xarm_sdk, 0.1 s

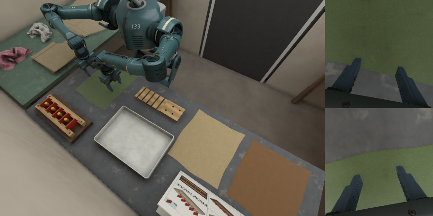R 352 -154 847, 0 0 -100, -100 0 0, 59. L 358 44 850, 0 0 -100, -100 0 0, 60. Base. Camera 650 615 1576, -38 -31 -87, -57 82 -4
right.set_servo_cartesian([351.8, -153.6, 846.6, 179.9, 0.2, -89.8])
right.set_gripper_position(460)
left.set_servo_cartesian([358.2, 43.9, 850.5, -179.8, -0.2, -90.0])
left.set_gripper_position(464)
base.move(0.0, 0.0, 0.0)

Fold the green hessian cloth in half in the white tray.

right.set_servo_cartesian([351.1, -154.4, 827.6, 180.0, 0.4, -89.7])
left.set_servo_cartesian([357.5, 43.2, 831.5, -179.7, -0.3, -90.0])
